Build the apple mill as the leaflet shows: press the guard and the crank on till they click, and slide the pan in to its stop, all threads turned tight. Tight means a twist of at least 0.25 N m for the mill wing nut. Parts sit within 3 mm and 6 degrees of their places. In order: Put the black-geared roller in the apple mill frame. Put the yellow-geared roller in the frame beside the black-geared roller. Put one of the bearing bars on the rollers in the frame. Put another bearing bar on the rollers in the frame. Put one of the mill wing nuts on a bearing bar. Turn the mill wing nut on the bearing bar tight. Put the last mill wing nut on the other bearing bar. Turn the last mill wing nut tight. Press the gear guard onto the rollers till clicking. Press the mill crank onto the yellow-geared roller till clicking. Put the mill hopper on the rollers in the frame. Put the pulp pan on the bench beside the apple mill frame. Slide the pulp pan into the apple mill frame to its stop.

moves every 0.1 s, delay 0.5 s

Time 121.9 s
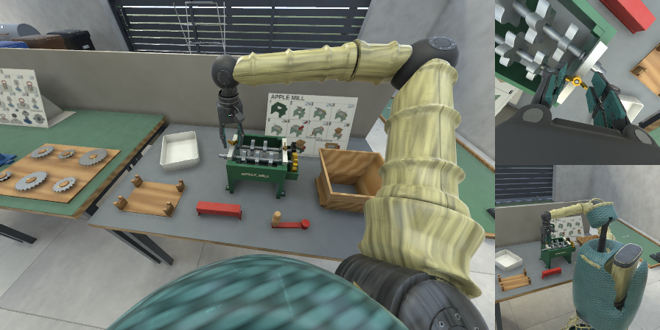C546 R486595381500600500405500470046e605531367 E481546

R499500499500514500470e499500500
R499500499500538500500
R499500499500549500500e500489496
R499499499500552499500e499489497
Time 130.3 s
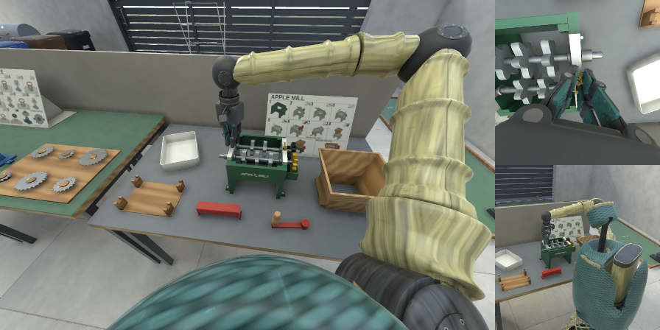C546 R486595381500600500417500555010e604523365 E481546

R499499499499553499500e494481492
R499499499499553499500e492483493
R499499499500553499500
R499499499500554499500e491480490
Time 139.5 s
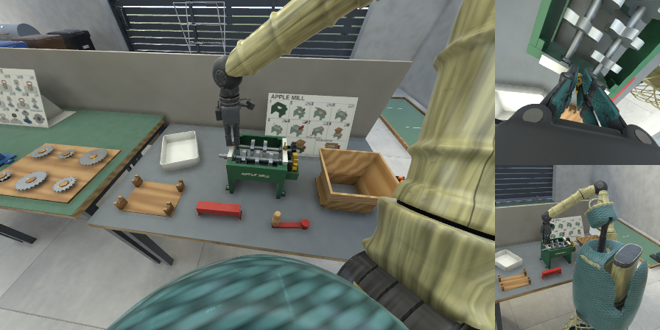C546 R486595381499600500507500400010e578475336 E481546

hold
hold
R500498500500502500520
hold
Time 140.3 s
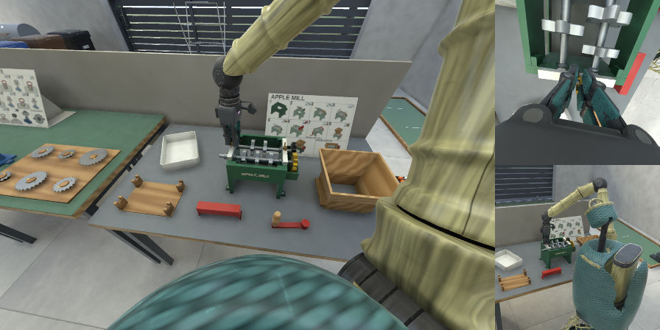C546 R486595381499600500474500404010e569468329 E481546

hold
hold
hold
hold
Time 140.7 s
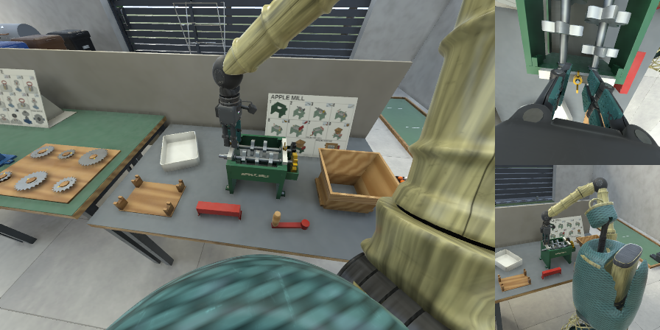C546 R486595381499600500472499404030e569468329 E481546

R500500499
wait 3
R500499500
R500495500e496493498
R499489500e496487498
R499483500e498483500
R500479500e500480500
R501474500e501478498
R500475499e501478498
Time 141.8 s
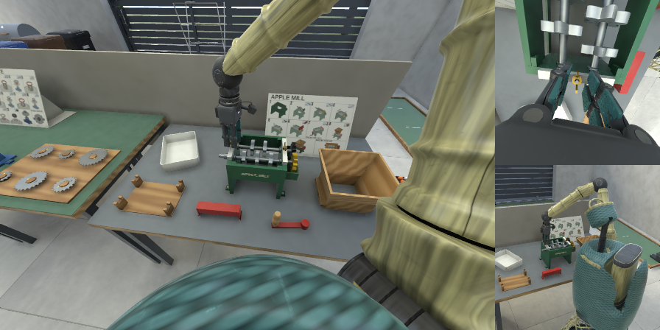C546 R486595381499600500472499404030e569468329 E481546

R499477499e500479499
R500479500e500480500
R500481500e500480501
R500480500e499480501
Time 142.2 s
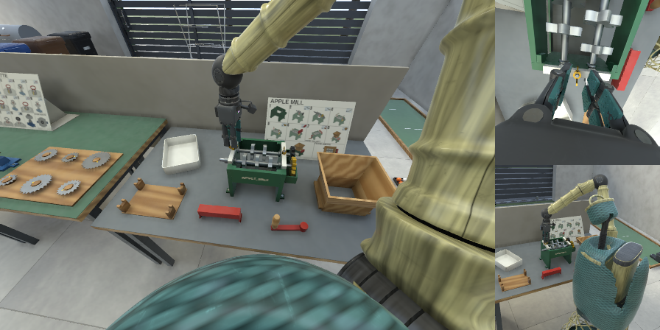C546 R485594381499600500472499404030e568467328 E481546

R500479500e499479500
R500478499e500479500
R500479499e500479501
R500479500e499479501
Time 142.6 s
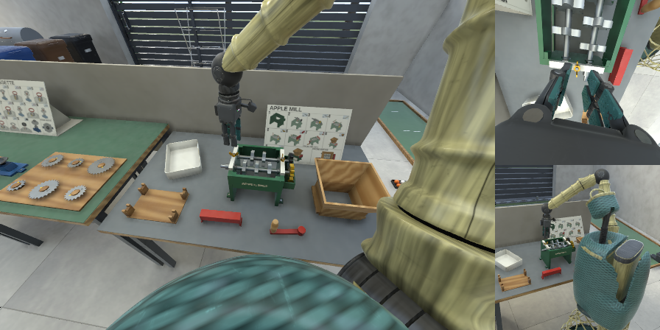C546 R486593381499600500472500404030e569467327 E481546

R499479500e499479500
R499479500e499480500
R500480499e500480500
R500480500e500480501
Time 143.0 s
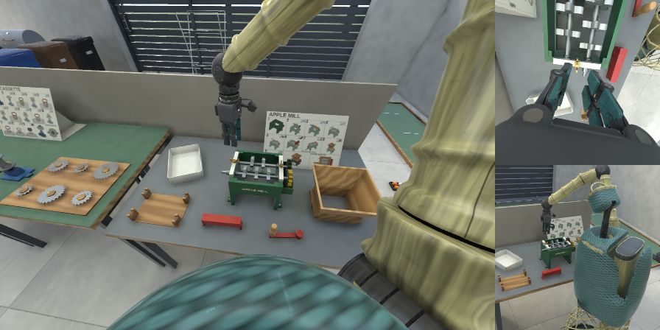C546 R486593381499600500472499404030e569467327 E481546

R500479500e500480501
R500480500e499480501
R500484499e498481503
R499490499e498486503
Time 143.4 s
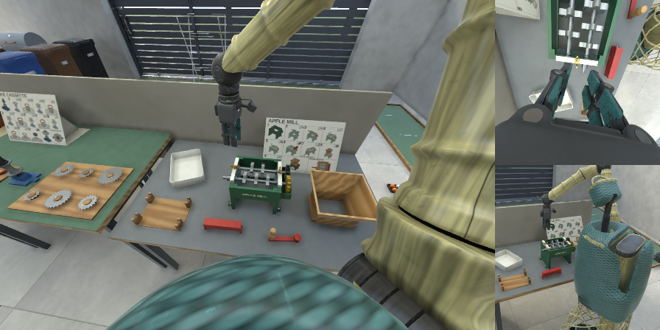C546 R485593381499600500472499404030e569467327 E481546

R499496500e498494502
Re500499500
hold
hold
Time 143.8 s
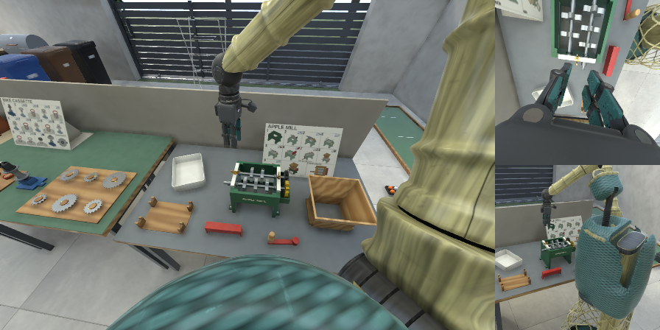C546 R486593381499600500472499404030e569467328 E481546

hold
hold
B493500499
B480500496
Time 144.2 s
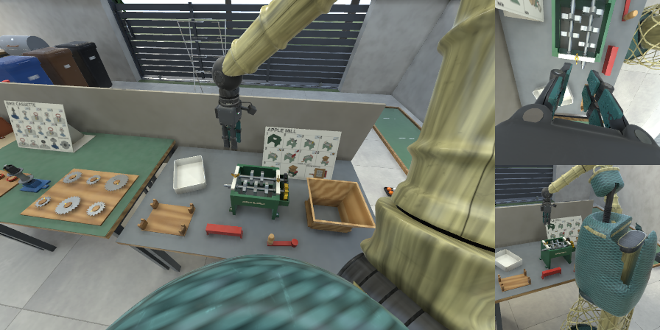C546 R485595381499600500472499404030e568468329 E481546

B465500492
B454501489
B447501487
B444501488
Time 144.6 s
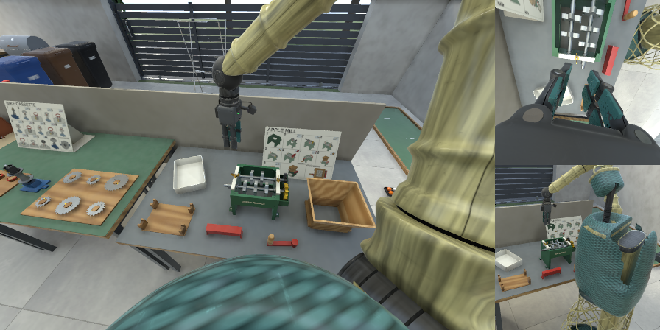C546 R486595381499600500472499404030e568468328 E481546

B448501490
B456500491
B467500494
B482500496
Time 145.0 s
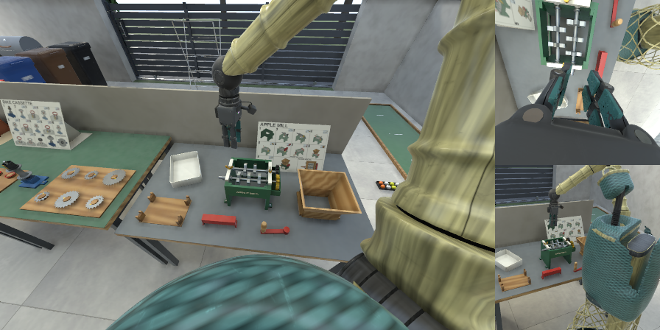C545 R485595381499600500472499404030e566468332 E481546

hold
hold
hold
hold
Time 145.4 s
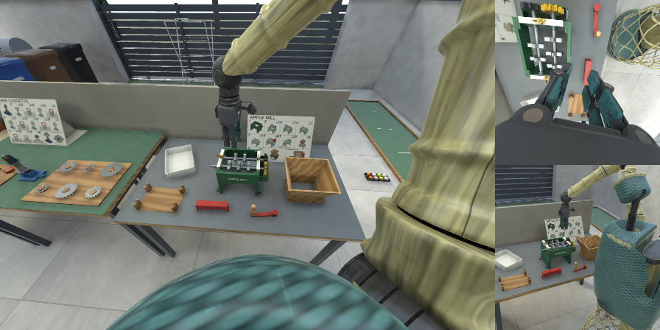C545 R485595381499600500472500404030e567468331 E481546

hold
hold
R499502501500500500524
R496508498500499500500e487497499
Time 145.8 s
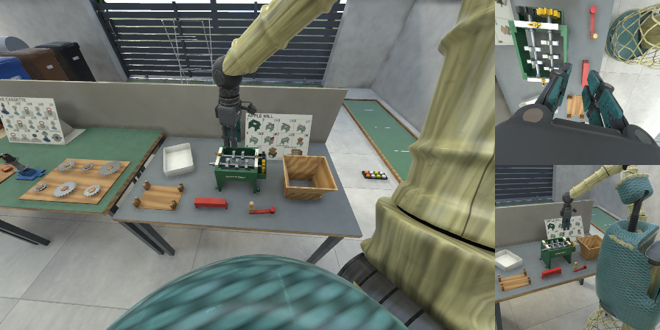C546 R486595381499600500472499404030e568468328 E481546

R492516496500498500500e472495497
R487525495500498500500e459495498
R483533494500497500500e449497499
R481541494500496500500e439501500
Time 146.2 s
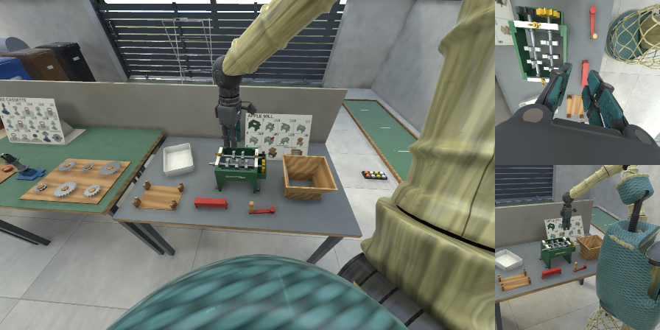C546 R485595381499600500472499404030e568468328 E481546

R480545492500496500500e433506501
R479546492501496500500e439512506
R479546492501495500500
R479547492500495500500e454523514
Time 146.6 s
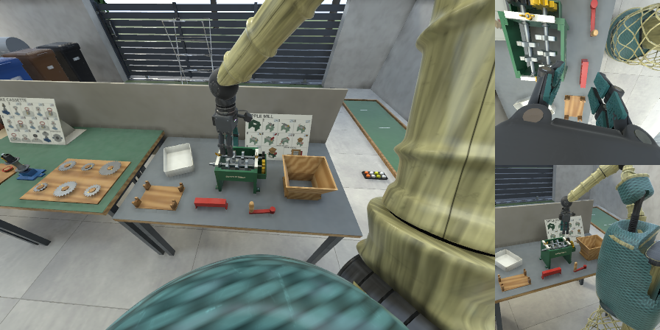C546 R481604380499600499475499403054e557466328 E481546

R479547492500496501500e452525512
R478546492501496501500e457527514
R478544492501495500500
R481542492500495500500
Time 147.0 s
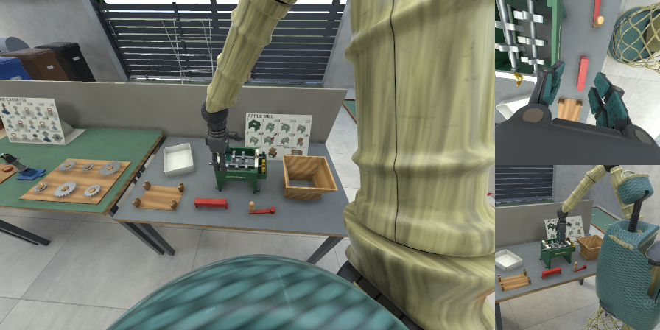C546 R473624376500600500481500402054e530469329 E481546

R483539493500496500500
R484534494500497501500
R486528495500498501500
R489523496501498500500e484518506
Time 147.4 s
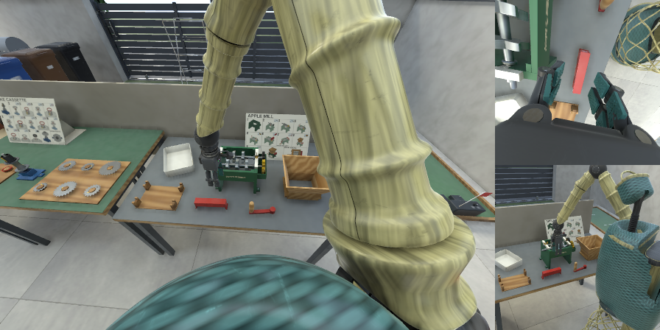C546 R463645373500600500488500401054e510480336 E481546

R492519497501498500500e487515505
R494514497e490511503
R495509498500499501500e493508502
R497504499e496504500
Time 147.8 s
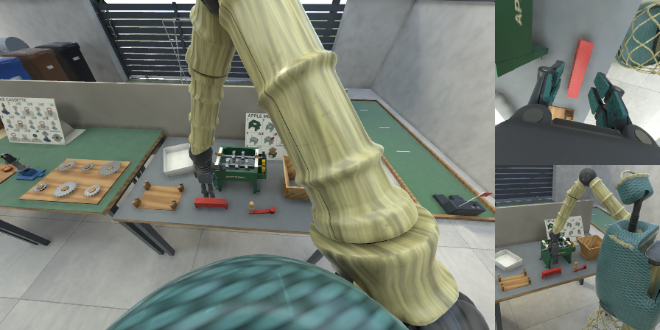C546 R455661370500600499493499400054e496493341 E481546

Re499501500
hold
hold
hold
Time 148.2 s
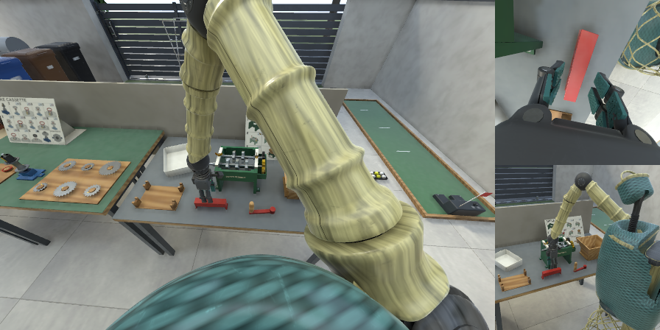C546 R452669369500600499495499400054e490500343 E481546

hold
hold
R501500499
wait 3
R501507500
R501516500
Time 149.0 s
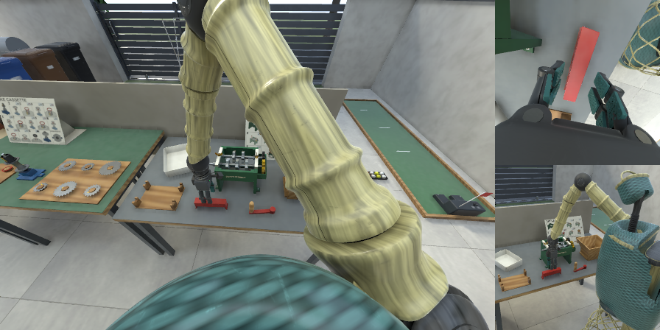C546 R451669369499600500496500400054e489500343 E481546

R500522500
R499522500
R500519499
R500515499
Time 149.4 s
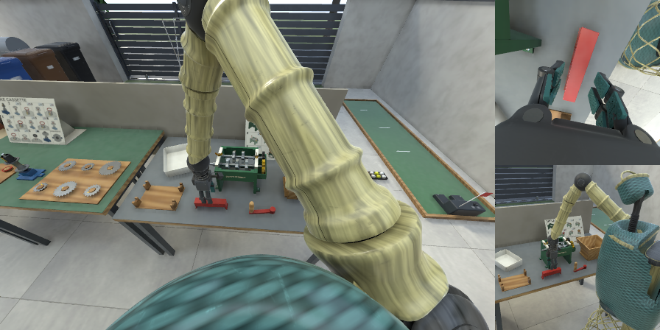C546 R452670369499600500496500400054e489500343 E481546

R500509500
hold
hold
R500499499500500499460
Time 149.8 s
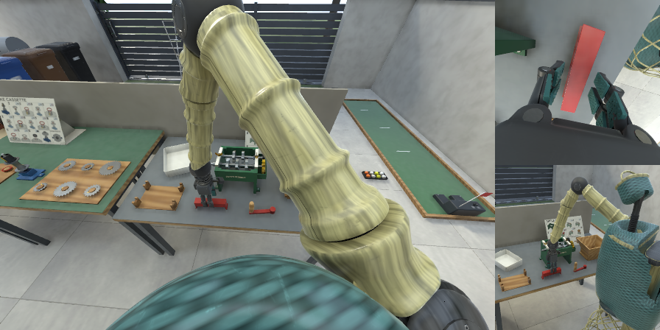C546 R452679368499600499496499400054e485507346 E481546

R500499499500500499460
R500500500500500500460
R500500500500500500468
R500499500500500500500
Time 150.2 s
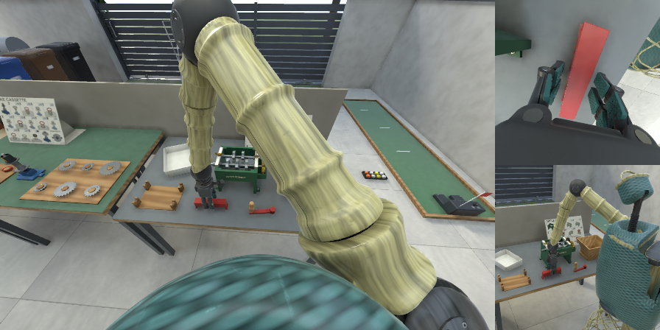C546 R452682369499600499496499400054e483511347 E481546

R500492500
R500483500e511487498
R500475500
R500471499
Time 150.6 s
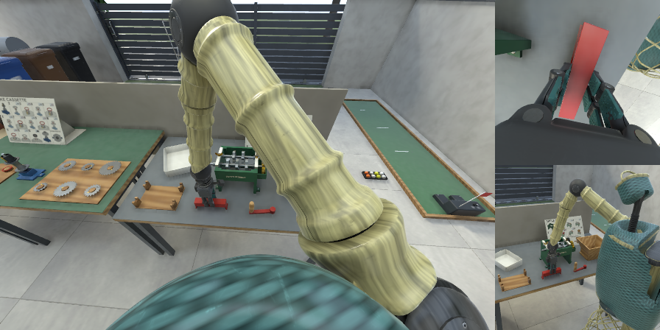C546 R452682368500600499496499400031e483510346 E481546

R500474499
R500481500
R500490500
hold
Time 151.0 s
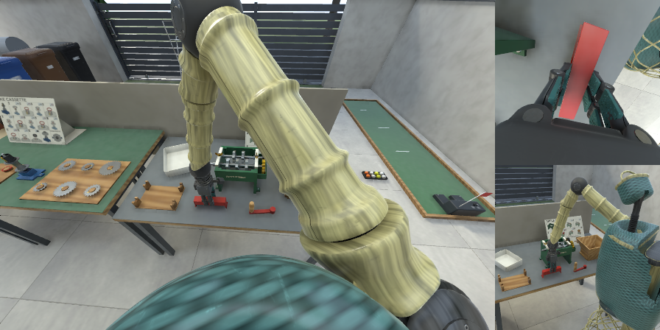C546 R452677369500600500496500400031e485507346 E481546

hold
hold
hold
R500490500500502500500
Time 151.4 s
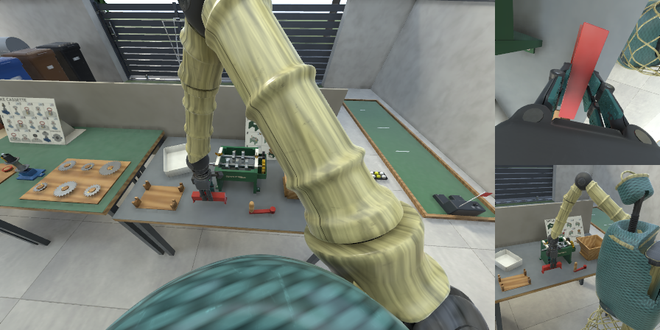C546 R452667369500600500496500400031e489499342 E481546

R500479500500504500500
R501467501500506500500
R504458502500508500500e522471486
R509452505500512500500e528467484
R514451509500515500500e527467480
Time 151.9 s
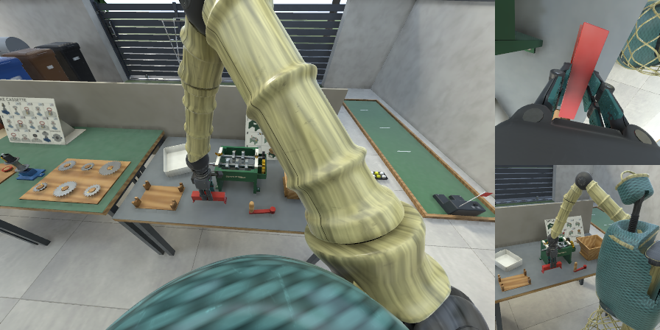C546 R452667368500600499496499400031e490498342 E481546

R520454513499518500500e520470475
R525460516499519500500e517475477
R528467518500519499500e513480480
R531474520500519499500e508485483
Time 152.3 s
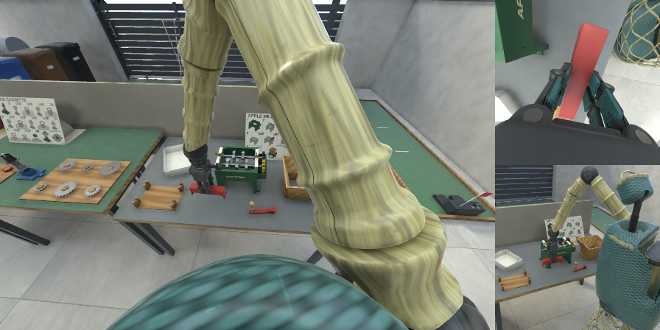C546 R453651369500600500485500401031e496489337 E481546

R533480522500519499500
R534483522500519499500e505492490
R535486522500519500500e500495491
R535487522501519500500e503496495
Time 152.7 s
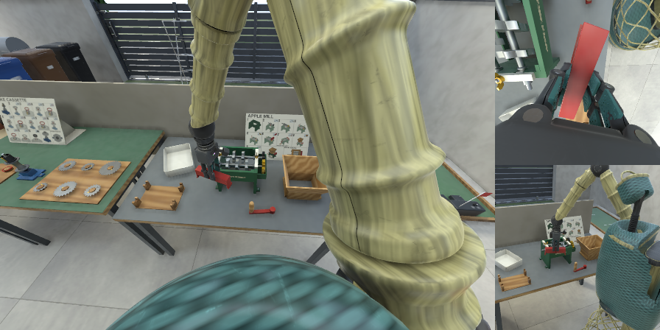C546 R463632375499600499459499409031e506475327 E481546

R535488523501519499500e500498496
R536488523500519499500e494500496
R536488523500519499500
R535488522500519499500e495502499
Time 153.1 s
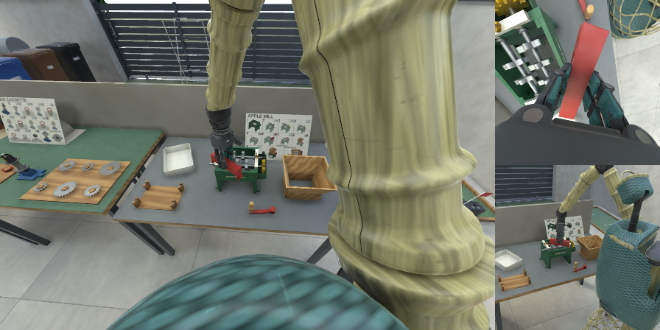C546 R477624384499600499434499425031e510470321 E481546

R536488522500519499500e491504500
R536488522501519499500e495503503
R535490522501518499500e500503506
R534492522500518499500e494508508
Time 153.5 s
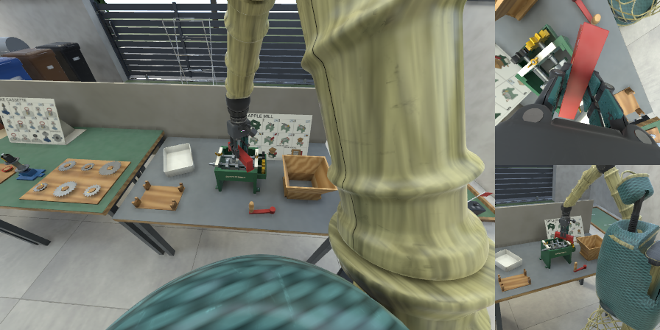C546 R493618395499600499415499447031e510469320 E481546

R530498519500517500500e486512509
R523506515501515500500e489513512
R514517509501512499500e494513516
R508525504500509499500e496514517
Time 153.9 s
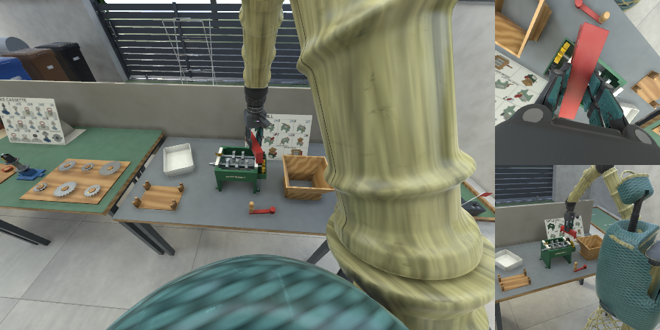C546 R509613405499600500404499474031e510470320 E481546

R503526501500506499500e497513516
R500522500500503500500e498510513
R499517499e498508510
R500516499500501500500e493510508
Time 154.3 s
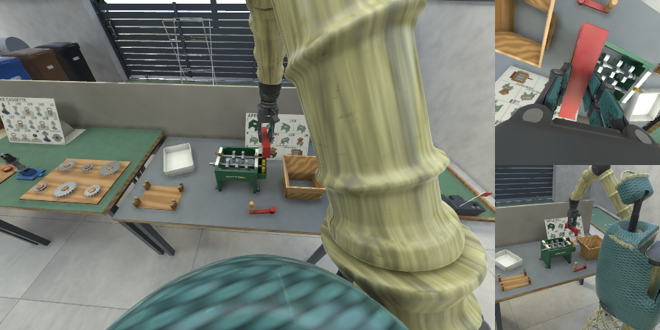C546 R521614413499600500400499498031e507474325 E481546

R500513500e490510505
R499510500e491508503
R500505499e494504501
hold
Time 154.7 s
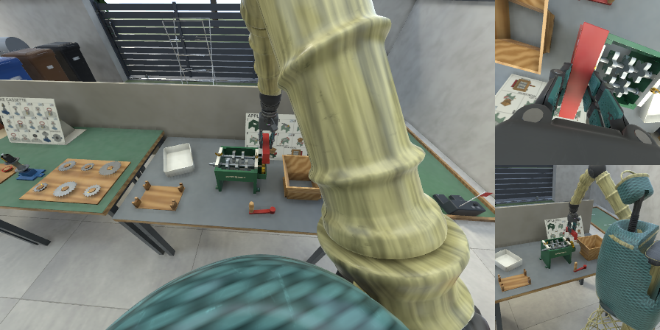C546 R522625413499600499400499505031e505479332 E481546

R500499499
hold
hold
R499509501
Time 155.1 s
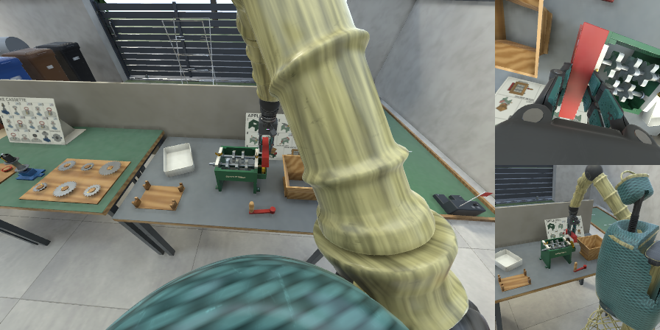C546 R522630413500600499400500506031e502483335 E481546

R499520502
R499526502500500501500
R499526501
R500521499
R500515499
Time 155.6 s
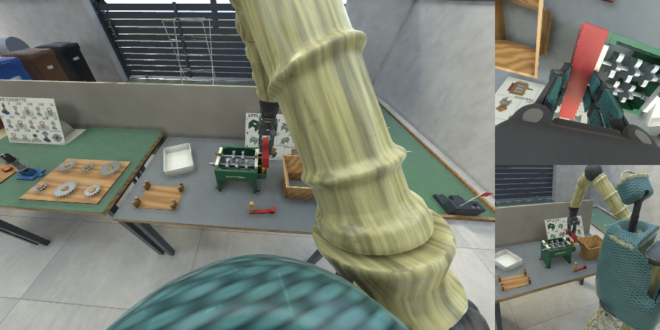C546 R522630413500600499400500506031e501484335 E481546

R499512500
R499511500
R500510500
R499512500
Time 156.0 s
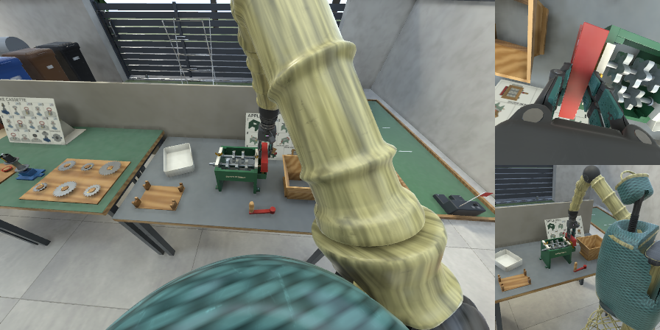C546 R521640414499600499400499506031e502489341 E481546

R500513500500500500500
hold
hold
R500509500
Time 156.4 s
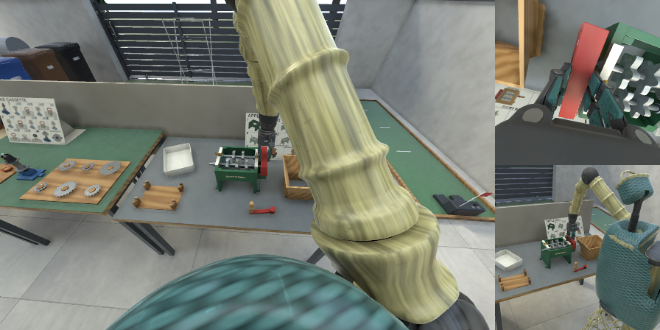C546 R521646414499600499400499506031e503492345 E481546

R500505500
R500500500
R500497500
R500496500
hold
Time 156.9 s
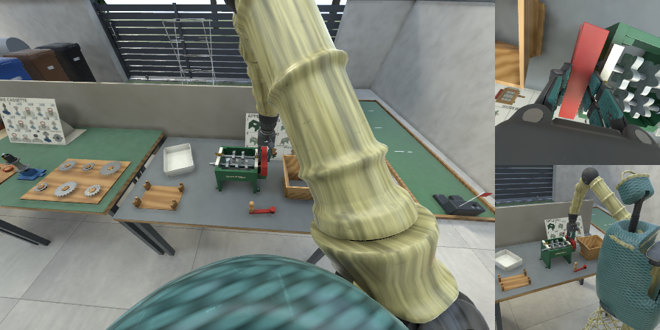C545 R521646415499600500400499506031e503493346 E481546

hold
R500498500
R500499500500500500510
R500500500500500500507
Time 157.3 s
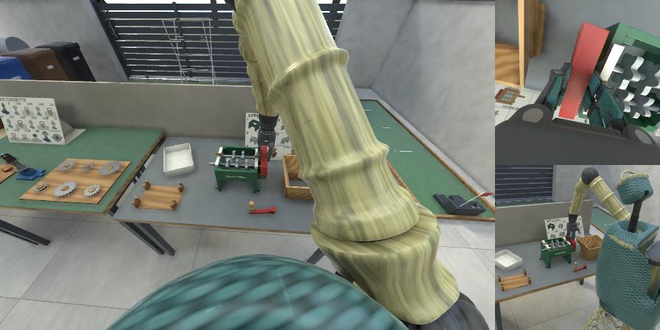C546 R521646414499600500400499506031e503492344 E481546

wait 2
R499499499
R498491499e502494496
R497483498500499500511
R492481492503495501500
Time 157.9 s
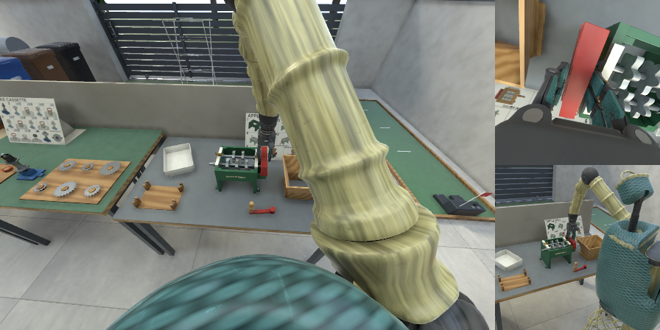C546 R521646414499600500400499506041e503492345 E481546

R485486485506490502500
R479489481508486503500
R477491479509485503500
R476492478509485503500
